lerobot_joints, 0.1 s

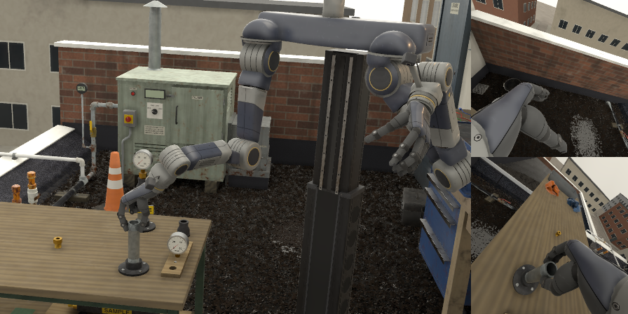R joints -1 16 5 77 -35 -78 68, 500 -325 136, 1 1 -100, 35 -94 -1, 25, tips 16 26 124, 25 66 126, 7 67 126, -10 43 56, -22 42 51. L joints 86 47 -45 127 57 -96 78, 422 345 488, 50 -56 -66, -60 -78 20, 96, tips 15 12 123, 21 -106 124, 4 -106 125, -13 -107 122, -28 -104 102. Torso joints 830. Base. Camera 1568 770 803, -78 -55 -28, -59 81 5
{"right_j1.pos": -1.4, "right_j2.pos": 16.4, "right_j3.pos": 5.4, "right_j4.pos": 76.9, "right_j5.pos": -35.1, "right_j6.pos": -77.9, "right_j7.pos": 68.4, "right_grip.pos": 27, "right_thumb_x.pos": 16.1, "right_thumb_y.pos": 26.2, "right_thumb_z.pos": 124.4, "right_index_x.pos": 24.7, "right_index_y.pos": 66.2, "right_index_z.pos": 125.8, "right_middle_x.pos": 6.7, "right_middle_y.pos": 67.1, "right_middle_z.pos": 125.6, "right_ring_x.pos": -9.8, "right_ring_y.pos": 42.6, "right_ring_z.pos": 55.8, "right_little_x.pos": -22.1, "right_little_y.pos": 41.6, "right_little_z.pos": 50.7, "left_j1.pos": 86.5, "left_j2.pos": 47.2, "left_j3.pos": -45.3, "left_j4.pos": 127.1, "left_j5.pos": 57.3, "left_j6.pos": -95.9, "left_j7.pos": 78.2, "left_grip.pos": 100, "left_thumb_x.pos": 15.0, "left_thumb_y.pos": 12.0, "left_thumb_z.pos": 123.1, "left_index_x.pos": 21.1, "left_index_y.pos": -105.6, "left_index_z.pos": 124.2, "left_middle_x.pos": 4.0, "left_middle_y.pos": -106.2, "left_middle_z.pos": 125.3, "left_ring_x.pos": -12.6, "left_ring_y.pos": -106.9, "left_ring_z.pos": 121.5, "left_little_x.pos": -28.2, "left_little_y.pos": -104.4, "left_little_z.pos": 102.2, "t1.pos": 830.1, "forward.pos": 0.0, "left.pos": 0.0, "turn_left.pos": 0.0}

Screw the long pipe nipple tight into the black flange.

{"right_j1.pos": -4.7, "right_j2.pos": 26.3, "right_j3.pos": 8.2, "right_j4.pos": 64.0, "right_j5.pos": -40.6, "right_j6.pos": -91.9, "right_j7.pos": 92.6, "right_grip.pos": 11, "right_thumb_x.pos": 15.1, "right_thumb_y.pos": 37.2, "right_thumb_z.pos": 121.4, "right_index_x.pos": 22.6, "right_index_y.pos": 61.2, "right_index_z.pos": 123.8, "right_middle_x.pos": 5.7, "right_middle_y.pos": 62.2, "right_middle_z.pos": 123.6, "right_ring_x.pos": -9.9, "right_ring_y.pos": 42.4, "right_ring_z.pos": 56.0, "right_little_x.pos": -21.6, "right_little_y.pos": 41.4, "right_little_z.pos": 51.2, "left_j1.pos": 86.5, "left_j2.pos": 47.2, "left_j3.pos": -45.3, "left_j4.pos": 127.2, "left_j5.pos": 57.3, "left_j6.pos": -95.9, "left_j7.pos": 78.3, "left_grip.pos": 100, "left_thumb_x.pos": 15.0, "left_thumb_y.pos": 12.0, "left_thumb_z.pos": 123.1, "left_index_x.pos": 21.1, "left_index_y.pos": -105.6, "left_index_z.pos": 124.2, "left_middle_x.pos": 4.0, "left_middle_y.pos": -106.2, "left_middle_z.pos": 125.3, "left_ring_x.pos": -12.6, "left_ring_y.pos": -106.9, "left_ring_z.pos": 121.5, "left_little_x.pos": -28.2, "left_little_y.pos": -104.4, "left_little_z.pos": 102.2, "t1.pos": 830.1, "forward.pos": -0.2, "left.pos": 0.0, "turn_left.pos": 0.0}
